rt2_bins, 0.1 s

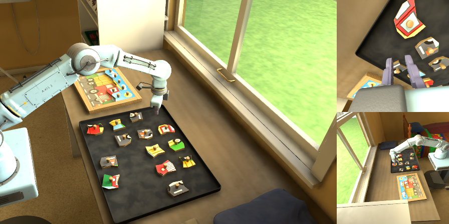R 729 106 847, 0 0 -100, -56 -83 0, 25. Base. Camera 254 -912 1689, 37 70 -61, 91 -41 7

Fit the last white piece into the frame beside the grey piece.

0 133 116 124 128 128 131 167 128 128 128
